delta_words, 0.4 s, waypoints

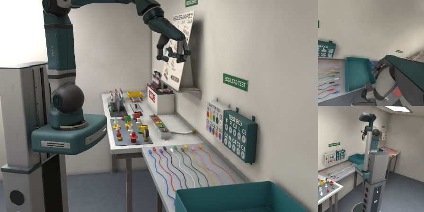R 39 91 989, -2 100 6, 83 5 -56, 16, tips 17 25 106, 17 68 108, 6 43 75. Base. Camera 575, 0 22 98, 100 0 0

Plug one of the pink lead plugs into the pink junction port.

R right 16 down 52 away 88 tipaway 2 ccw 9 close 3t500501500i500497500m500500500
